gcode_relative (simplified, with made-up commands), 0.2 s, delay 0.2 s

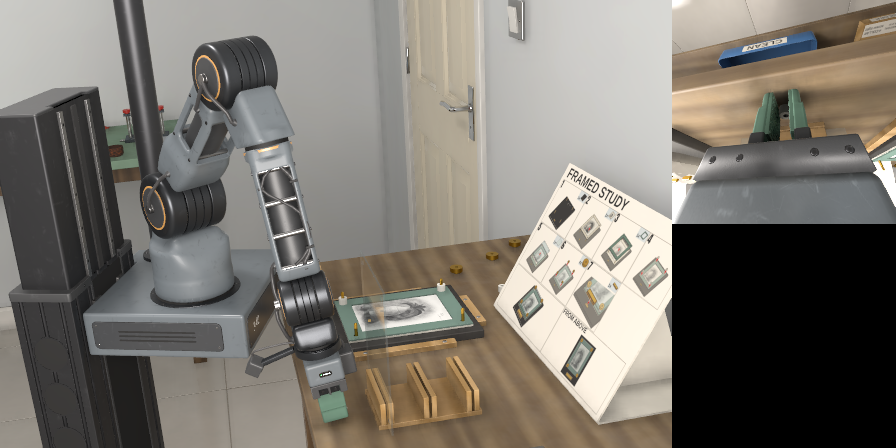R 340 -206 14, 13 5 -99, -34 94 0, 15. Base. Camera 610 -1324 711, -20 92 -33, 98 19 -8

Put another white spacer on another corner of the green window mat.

G91 G1 X0.7 Y0.5 Z33.0 A0.0 B0.0 C0.0 S0.0
